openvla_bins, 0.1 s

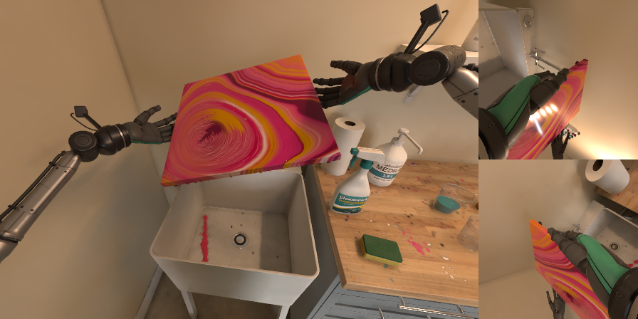R 180 -211 481, -87 -33 36, 32 15 93, 15, tips 69 88 87, 30 114 118, 6 122 125, -19 114 119, -42 97 103. L -190 -143 555, 77 -64 4, -11 -19 -98, 16, tips 69 -87 87, 30 -115 117, 5 -122 124, -19 -115 119, -42 -98 103. Base. Head 0 38. Camera 665, 0 -79 -62

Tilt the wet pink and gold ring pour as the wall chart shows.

131 135 130 120 122 136 38 128 128 128 128 128 128 128 128 128 128 128 128 128 128 128 128 125 119 119 121 134 41 128 128 128 128 128 128 128 128 128 128 128 128 128 128 128 128 128 128 128 128
